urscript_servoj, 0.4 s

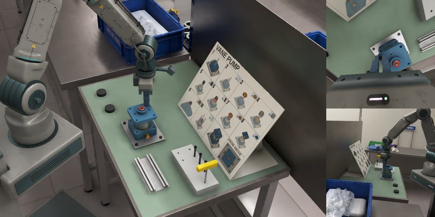R joints -7 27 -45 124 30 40 -6, 409 -205 116, 0 0 -100, -79 -61 0, 9. Torso joints 509. Base. Camera -439 -954 1047, 60 47 -65, 63 -78 1
servoj([-0.1253, 0.4758, -0.7825, 2.1569, 0.5250, 0.7044, -0.0968])
rq_move(234)
set_torso([0.509])
set_base([0.000, 0.000, 0.0000])

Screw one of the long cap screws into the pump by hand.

servoj([-0.3001, 0.5884, -1.0233, 2.1576, 0.7302, 0.7941, 0.6998])
rq_move(241)
set_base([0.000, 0.000, -0.0001])
